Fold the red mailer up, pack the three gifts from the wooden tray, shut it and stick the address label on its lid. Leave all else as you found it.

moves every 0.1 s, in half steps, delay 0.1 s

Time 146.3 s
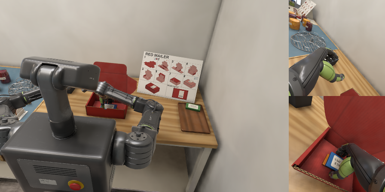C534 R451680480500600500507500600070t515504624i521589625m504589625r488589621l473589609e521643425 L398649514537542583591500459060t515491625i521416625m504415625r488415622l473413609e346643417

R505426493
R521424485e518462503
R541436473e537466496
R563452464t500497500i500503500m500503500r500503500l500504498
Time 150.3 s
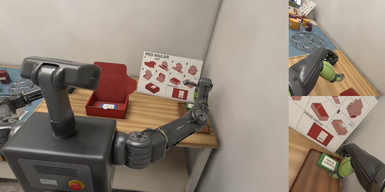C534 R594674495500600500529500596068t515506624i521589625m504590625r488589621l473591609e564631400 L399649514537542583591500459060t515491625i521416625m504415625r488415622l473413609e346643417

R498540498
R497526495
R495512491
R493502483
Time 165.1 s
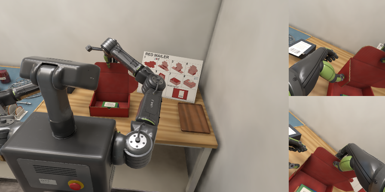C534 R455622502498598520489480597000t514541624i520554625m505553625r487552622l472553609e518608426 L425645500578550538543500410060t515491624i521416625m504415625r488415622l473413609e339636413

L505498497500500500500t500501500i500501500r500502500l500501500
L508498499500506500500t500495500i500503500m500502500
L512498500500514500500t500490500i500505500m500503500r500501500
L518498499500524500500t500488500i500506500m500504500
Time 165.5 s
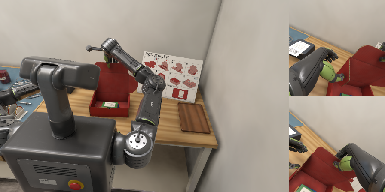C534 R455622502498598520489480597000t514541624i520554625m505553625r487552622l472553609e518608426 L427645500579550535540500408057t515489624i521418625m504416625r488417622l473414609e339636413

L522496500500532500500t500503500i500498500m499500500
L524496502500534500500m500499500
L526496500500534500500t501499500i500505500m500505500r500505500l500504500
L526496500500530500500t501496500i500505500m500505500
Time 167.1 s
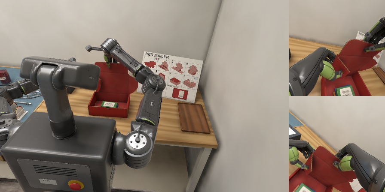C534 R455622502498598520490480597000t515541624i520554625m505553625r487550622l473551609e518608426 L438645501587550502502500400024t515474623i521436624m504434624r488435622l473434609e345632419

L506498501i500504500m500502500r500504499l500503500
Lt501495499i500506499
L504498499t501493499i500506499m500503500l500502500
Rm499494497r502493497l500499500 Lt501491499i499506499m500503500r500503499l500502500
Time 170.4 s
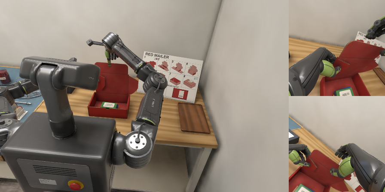C534 R459614499495598521495479598053t515513624i521581625m504581625r487582622l473584610e520605425 L439645502587550502502500400001t515462623i520447625m504446624r488444621l473447609e346632420

R578504483502524525500 Lt501477490i499517492m500509496l500502500
R582508483502526527500e573526478 Lt500484494i498513495m500506497r500501500
R582508483500526526500e569522473 Lt499485494i497511495
R580508483500524526500 Lt499481493i495512495m501506497
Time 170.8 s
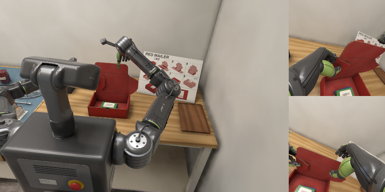C534 R474615497481595525517478596060t515509624i521584625m504584625r487585622l473587609e535609422 L439645502587550502502500400001t515463623i524448625m504446624r488445621l473449609e346632420

R580510483500524526500 Lt500479491i497515493r500502499
R578510485502524525500 Lt501476490i497516492m500508496
R573514486502526525500 Lm500508496
R564520491504526523500 Li493515493
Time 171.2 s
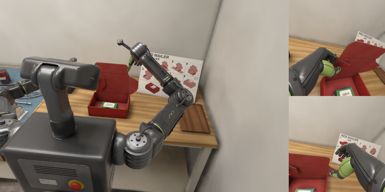C534 R491617494468590531538483591060t515509624i521584625m504584625r487585622l473587609e548616415 L439645502587550502502500400001t515464624i528449624m504447624r488445621l473449609e346632420

R553528497508526522500
R544536503513526520500
R539540507515526521500
R535542508515526519500 Lt501475489i492516492
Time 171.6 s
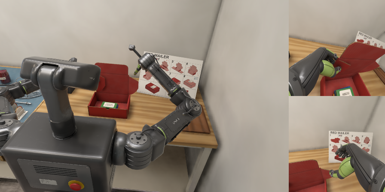C534 R502624495460581544558485580060t515509624i521584625m504584625r487585622l473587609e557624408 L439645502587550502502500400001t515464624i527449625m504447624r488445621l473449609e346632420

R535542508515526519500e518536477
R535542510515526519500e514532480
R533542510515526519500 Lt502482493i496513493m501506497
R533544508515526521500 Lt502484494i497512494
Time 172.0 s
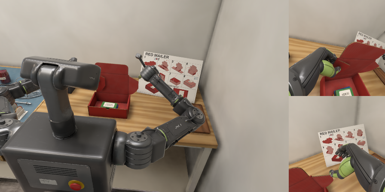C534 R510633498460569561575486565060t515509624i521584625m504584625r487585622l473587609e562632403 L439645502587550502502500400001t514463623i522448625m504447624r488445621l473449609e347632420

R533542508515526521500 Lt503482494
R533542508515526519500 Lt503479492i500513494
R533542510515526519500 Lt503476490i500515493m500507496
R533542510515526519500 Lt503475489
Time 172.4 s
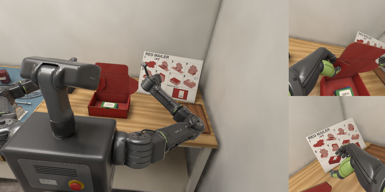C534 R517642501464555575587492548060t515509624i521584625m504584625r487585622l473587609e563641399 L439645502587550502502501400001t514464624i521448625m504447624r488445621l473449609e347632420

R529540509513524516500e493530495 Lt502478491m500507497
R523530506510518514500e494520497 Lt501475490i492516492
R516518503509512510500 Lt502474489i492517491m501507497
R508508501505508505500 Lt502477491i494516492m501506497
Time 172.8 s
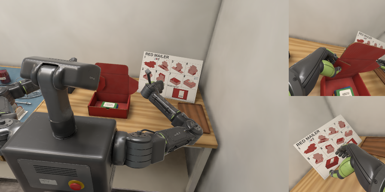C534 R524649503470544585594499533060t515509624i521584625m504584625r487585622l473587609e562647397 L439645502587550502502500400001t515464624i523449625m504447625r488445621l473449609e346632420

Lt503476490i498515493m501507496
Lt504475489
Li500514493
Li500515492
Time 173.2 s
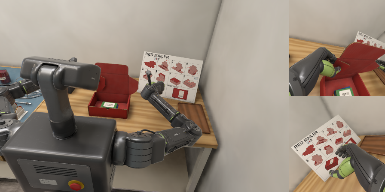C534 R524650503472542586595500531060t515509624i521584625m504584625r487585622l473587609e561649397 L439645502587550502502501400001t514464624i520448625m505447625r488445621l473449609e347632420

hold
R496496497 Li503513494
R496496499
hold
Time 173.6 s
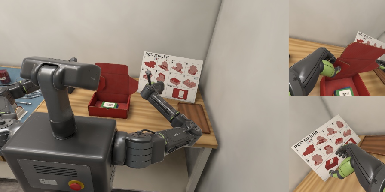C534 R524650503472542586595500531060t515509624i521584625m504584625r487585622l473587609e561649397 L439645502587550502502501400001t514463623i518448624m505447624r488445621l473449609e347632420

Lt503476490i501515493m500508496
hold
Lt502476490i498516493
R494498497 Lt500482493i493513494m500505497
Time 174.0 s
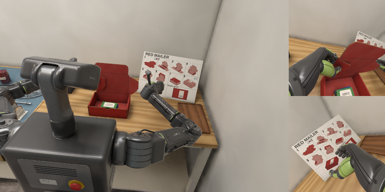C534 R524650504472542586595500531060t515509624i521584625m504584625r487585622l473587609e561649397 L439645502586550502502500400001t516464624i527449624m504447624r488445621l473449609e346632420

R487498496 Lt500483494
R473498493 Lt501482494i499512495m500506497
R459498491500502500500 Lt503479492m501507497
R451500490 Lt503476490i502513494m501507496
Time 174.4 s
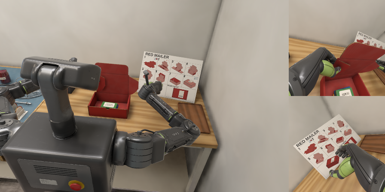C534 R520650503472542586595500531060t515509624i521584625m504584625r487585622l473587609e560650399 L439645502587550502502501400002t514464624i519448625m504447624r488445621l473449609e346632420

R453500488500502500500e476504522 Lt502478491
R462498483 Lt501482493i499512494m500506497
R475496482 Lt500484494i498511495
R479498478 Lt501482493i498512494
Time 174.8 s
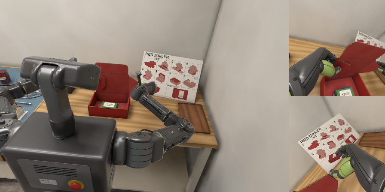C534 R511650500473542587596500529058t515510624i521584625m504584625r487585622l473587609e555651402 L439645502587550502502500400001t515464624i521448625m504447624r488445621l473449609e346632420

R480500476 Lt501479492i499513494
R478500476 Lt502476490i500514493m501507496
R476500476 Lt502475489i501515493m501508496
R473498479498498500500t500498500 Lr501502499
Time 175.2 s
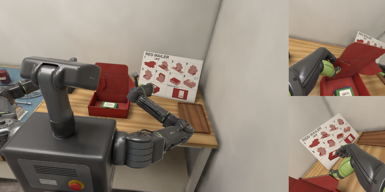C534 R507650495473542587596500529058t515511624i521584625m504584625r487585622l473587609e554652403 L439645502587550502502500400001t514464624i518448624m505447624r488445621l473449609e346632420

R474496485496492499500t500497500
R477492492496482497500 Li496516492
R484488499494474497500e522482490 Lt501478491i495515493m499507497r500501500
R485486504492468497500e526474488 Lt500484494i496512495m499505498
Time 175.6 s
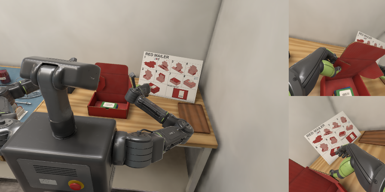C534 R502650493466545583592500538059t515510624i521584625m504584625r487585622l473587609e554653403 L439645502587550502502500400001t515463624i523449624m505447624r488445620l473449609e346632420

R485486506492466497500t501497500e527474486 Lt501483494i499512495m500506497
R485488508494464497500t501492500i500506500m500505500r500505500l500503500 Lt503480492i501513494m501507496r500502499
R484490509496464497500t501491500 Lt503476490i498515493m501508496r500503499
R484492511498464500500t502490500 Lt503475489i498515492
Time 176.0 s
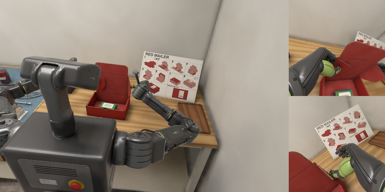C534 R498648494447550569579500561063t514508624i521587625m504587625r487587622l473589609e560647400 L439645502587550502502500400001t514464624i521448625m504447625r488445621l473449609e346632420

R482494513500464500500l500502499
R482498513500464500500t503491499 Li502514494
R481498515500464502500t504493499 L503500496502500500500t504476490i499515493
R483498515502464502500t505481497i500512500m500513500r500511500l500509496 L502500490508500499500
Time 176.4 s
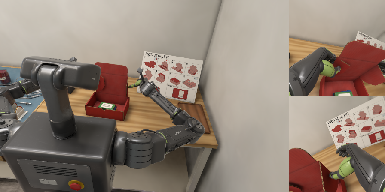C534 R494648497431551551559500580071t512503624i521589625m504589625r487590622l473591608e563644397 L439645502586550502502501400001t514463623i521448625m504446625r488444621l473449609e346632420

R487500516502464500500t507478496i500514500m500516500r500516500l500512495 L501502480516500499500
R490504512500466500500t508479495m500515500e500474510 L501506470525500498500
R491508505500468502500t508488496i500506499r500508499l499505497e501480506 L501510460531500497500
R491518492500470502500t506496498l499503499e499492504 L504514452535502498500
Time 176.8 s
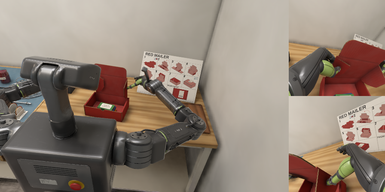C534 R491649499419550530535500594096t515481620i522604625m504605625r487605622l473602603e564640398 L438645498587549510502516401001t513463623i517447625m504446625r488444621l473449609e343633417

R489526480500472500500t506502501e500504498 L507518448535502498500t504477491m500509495r501505498
R488532476500474500500t504506502e499514496 L509524449533502497500
R486538475500476500500t503509503 L507530448531502497500
R486540475500480500500t502510504 L506538450529500499500
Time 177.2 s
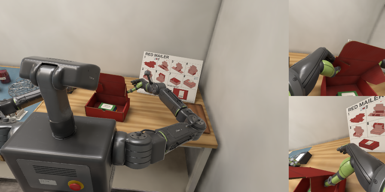C534 R488654494414550512513500599096t521480619i521604625m504606625r487607621l472605602e564640398 L437647489588543521502541409001t513463623i517448625m503446625r488444621l473449609e339646409

R490542478500488500500t499511504 L508542455527500498500
R495538483t498511504 L508542463523500498500
R496530487500500498500t500511503 L509532473516500499500
R495520491500500498500t502510502 L507522485509500497500t507474489i503511495r500506497
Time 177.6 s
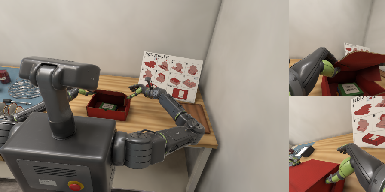C534 R487662490413549504505500600096t518486622i521604625m504606625r487607621l472605602e564645396 L437654481588538530503558419002t511465624i517451623m503446624r488442622l473449609e340663398

Rt502508502
Rt502504501
Rt501501499 L505504497498500500500t509473489i498508497r500506497
Rt501501499
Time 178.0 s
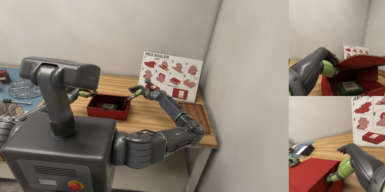C534 R487663489413550504504500600096t518491623i521604625m504606625r487607621l472605602e564646395 L437656480588536531503561421001t511465624i523452623m503446625r488441621l473449609e341668395

Rt502501499
Rt501501500
hold
Rt503503501 Lt510473489i500508496r501505498
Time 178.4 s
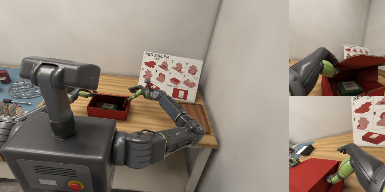C534 R487664489413550504504500600096t517490622i521604625m504606625r487607621l472605602e564646395 L437656480588536531503561421002t511465624i520451624m503445625r488441621l473449609e341668395

Rt502503501
hold
Lt511473489
hold
hold
Rt501503501
Lt512473488r500505498
hold
hold
hold
hold
Rt501503501 Lt513473488
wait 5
Lt514473488i499508496
hold
hold
hold
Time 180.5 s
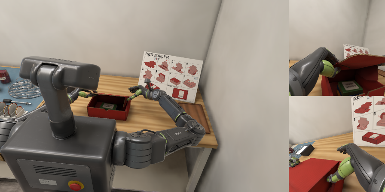C534 R487663489413550504505500600096t516490623i522604625m504606625r487607621l472605602e564646395 L437656480588536531503561421002t512465624i521451624m503445625r488441621l473449609e342668395

hold
hold
Lt515473488i500507497
hold
hold
hold
hold
hold
Rt501503500 Lt516472488m501511495
hold
hold
Rt501502501
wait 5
Rt502502500
hold
hold
hold
Lt516472487m502512494
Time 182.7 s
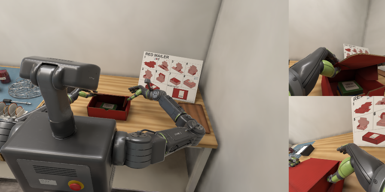C534 R487664489413550504505500600096t516491623i522604625m504606625r487607621l472605602e564646395 L437656480588536531503561421002t513465624i521451624m504445625r488441621l473449609e342668395

hold
hold
Rt502502501
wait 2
R499500496t502503501i500499500m500498500r500498500l500499501
R507494493t500512502i499488500m500488500r500488500l501491505
R516484489t500511501i500489500m500488500r500488500
R529470483500502498500t500509501i500492499m500489500r500489500l500492504
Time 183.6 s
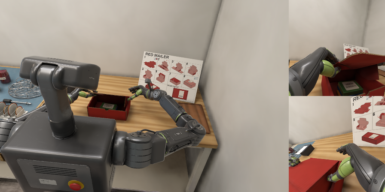C534 R488663489414550504505500600087t515496624i521596626m504599625r487600622l472600605e564646395 L437656480588536531503561421002t514464624i521450624m504445625r488440621l473449609e341668395

R535456475501502494500t500511501i500501500m500499500r500496500
R524440464507504485500t500518500i500495501m500497500r500498500l500498501
R508430455510504475500t500499500i500499500r500499500
R494426450513504470500m500498500
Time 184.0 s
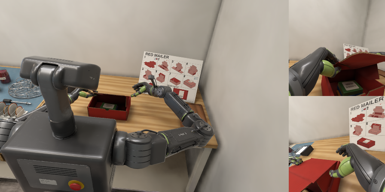C534 R494653483418557508507496600065t515512625i521591626m504593625r487593621l472594607e570640389 L438656480588536531503561421002t514464624i521450624m504445625r488440621l473449609e342668395

R486424449514506468500
R480426452514506468500e506452499
R473432455514506466500
R457452466512506466500
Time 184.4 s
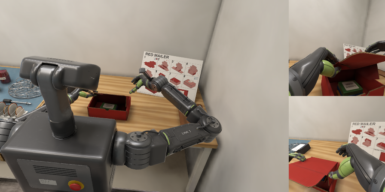C534 R492638473435573519510483598074t515503625i521592625m504592625r487592621l472594608e573629386 L438656480588536531503561421002t514464624i521450624m504445625r488440621l473449609e342668395

R438472481508508465500
R424486491508510465500
R417494496508510465500
R415498498508510465500e418462588
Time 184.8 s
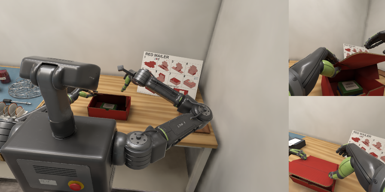C534 R480633470458586529511473596074t515502625i521592625m504592625r487592621l472594608e566623398 L438656480588536531503561421002t514464624i521450624m505445625r488441621l473449609e342668395

R415498498508510465500
R417496498508512465500
R417498498508512465500
R422502495508510467500
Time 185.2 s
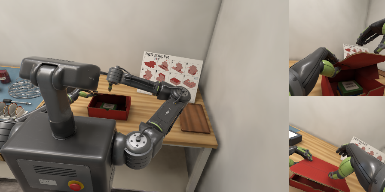C534 R462632470484591537511464593074t515502625i521592625m504592625r487592621l472594608e546615416 L438656480588536531503561421002t514464624i521450624m505445625r488441621l473449609e342668395

R431506490507508471500e394464537 Li499507497m500512493
R452516484505506481500e425480522
R475528480502504490500e461500512
R492538478501500496500
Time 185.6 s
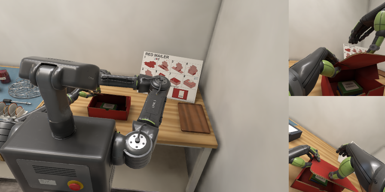C534 R450635468503591542509458590074t515503625i521592625m504592625r487592621l472594608e525608425 L438656480588536531503561421002t514465624i520450624m503445624r488441621l473449609e342668395

R497544479
R500552486t501497500
R503554494t501496500 Li500504499m502512494
R503556505t501495500
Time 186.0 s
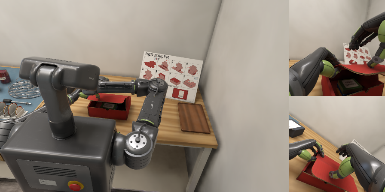C534 R449644465504591542508458590072t514505625i521592625m504592625r487592621l472594608e522612426 L438657480588537531503561421003t513467624i520452623m503445624r488441621l473449609e342668395

R504552513t501494499e500526502
R507546521498500500500e502520500
R507540530494500501500t501495499e506516499
R508534536487500502500e506520499
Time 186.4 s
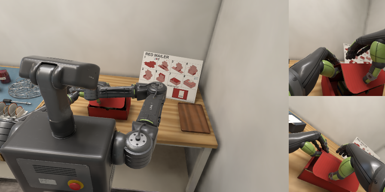C534 R449654469504591541508459591077t515499624i521592625m504592625r487592621l472594608e523617427 L437657480588536531503561421003t514466624i521451624m505446624r488441621l473449609e342668395

R510522538483500503500t501500500e504510499
R509516532483500503500t501502501e504506499
R506508523487500502500t501503501e500506500 Li499506497
R504502511494500501500t500504501
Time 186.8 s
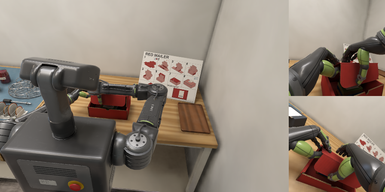C534 R450659475503596529509471595081t516496624i521592625m504592625r487592622l472594608e523619426 L437656480588536531503561421002t515465624i521450625m505446624r488441621l473449609e342668395

Rt500507501
Rt500508501
R502500500t500509501
Rt500509501
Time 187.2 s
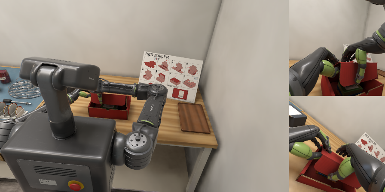C534 R450659476503596527509473596079t515497624i521592625m504592625r487592621l472594608e523619427 L437656480588536531503561421002t515465624i520450624m505445624r488441621l473449609e342668395

Rt500509501
hold
Rt500508501
hold
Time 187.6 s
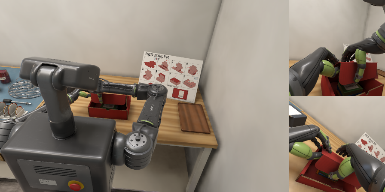C534 R450659476503596527509473596076t515501624i521592625m504592625r487592622l472594608e523620427 L437656480588536531503561421002t515465624i520450624m505445624r488441621l473449609e342668395

hold
hold
hold
R502500498t500501500i500495500m500495500r500495500l500496502 L503504494500500500500
R503502496t500499500 L501508492
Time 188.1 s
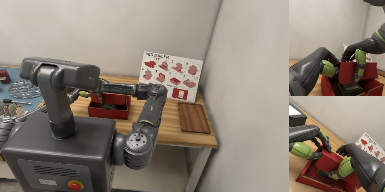C534 R450659476503596527509473596074t515503625i521592625m504592625r487592621l472594608e523620427 L437656480588536531503561421002t515465624i520450624m505445624r488441621l473449609e342668395

R503506494500498500500t500498500i500495500m500495500r500495500l500496501 L502512490504500499500
R503510492t500507500i500498500m500501500r500496500l500496501 L502514490506500499500
R505512493500498502500t501520500i500494500m500498500l500497500 L502516488506500499500
R505510493500496502500t501532498i500488500m500495499 L502518488508500499500
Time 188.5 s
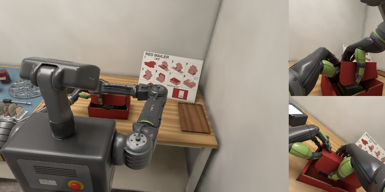C534 R450660475503596527508473596072t515500624i521586625m504587625r487587621l473588609e524620426 L437657479588534533504565424002t516465624i520449625m505445624r488441621l473449609e343671393

R505508493500496500500t501531497i499488499 L502520488508500499500
R504510490t500519497i499487499m500490499r500497500l500498500 L502522488506500499500t512473488m500513493r500506497
R504512490498498500500t500506499i500490499m500492500r500491500l500492500 L502522490506500501500
R503512492t500502499i500495500m500495500r500494500l500495500 L502522490506500501500
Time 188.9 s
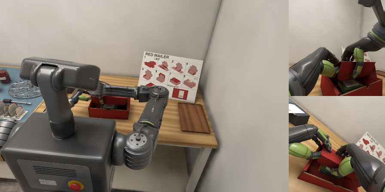C534 R450662474502596527506473596052t515517625i521583625m504586625r487584621l473586609e525622426 L437659477589530535504571430002t516464624i520449625m506445624r488441621l473449609e345676390

R503510492496498501500t500501500i500499500m500499500r500501500l500501500 L501518494t511473488m499513493r500504498
R503508492t500501500i500503500m500503500r500506500l500506500 L501514496498498500500
R503504492494500501500t500499500i500504500m500504500r500507500l500508500 L502510498498498500500
R503502494t500498500i500505500m500505500r500508500l500507499 L502508498
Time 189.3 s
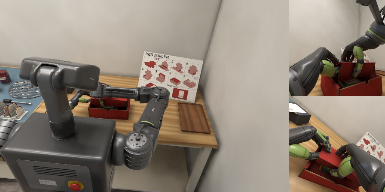C534 R451664473501596527505473596057t515513625i521584625m504586625r487583622l473584609e526623426 L437661476588529537504574433003t516465624i520449625m506445624r488440620l473449609e347678388

R501498494494500501500t500491500i500507500m500508500r500507500l500505499
R501498494494500501500t500492500i499506500m500508501r500503500
R503496496t500493499i499504500r500501500 Lt510473488
Ri499500500m500496500
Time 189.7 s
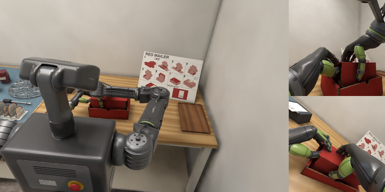C534 R451664472501597523505477597077t515502625i521593625m504595625r487591622l473591609e526623426 L437661476588528537504575434003t516465624i520449625m506445624r488440620l473449609e347679387

Rt500508501i500495501m500496500r500497500l500498501
Rt500520501i500490501m500494500
Rt501522500i500490500m500496500
Rt500511500i500494500m500497500
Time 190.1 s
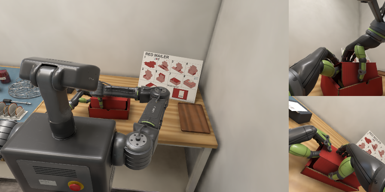C534 R451664471501597523505477597075t515502625i521591626m504593625r487589622l473590609e526622426 L437661476588528537504575434003t516465624i520449625m506445624r488440620l473449609e347679387

R500500498498500500500t500501500i500497500r500498500l500499500 Lt509473488
Rm500499500
L502498498500500500500
Rt500505500i500495500m500498500r500497500l499498500
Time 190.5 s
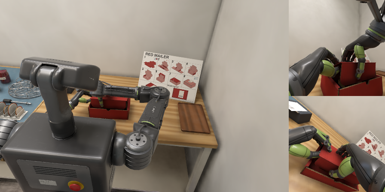C534 R451663472501597523505477597068t515507625i521590625m504592625r487587622l473589609e526622426 L437661476588528537504575434003t516465624i520449625m506445624r488440620l473449609e347679387

Rr500498500
Rr500499500
Rt500505500 Lt508476490i500507497m499512494r500503499
R503502496t500502500i500498500m500499500 Lt504488497i500503499m499505498r500501500
